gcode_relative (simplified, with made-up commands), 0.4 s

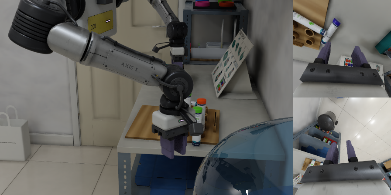R 480 -450 1072, 1 0 -100, -58 -81 0, 26. L 259 428 1027, 2 0 -100, -39 92 -1, 60. Base. Camera 706 -1318 1528, -30 89 -34, 95 32 0

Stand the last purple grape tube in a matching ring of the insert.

T2 G91 G1 X8.6 Y-23.0 Z-21.5 A-0.1 B1.0 C-16.4 S60.0
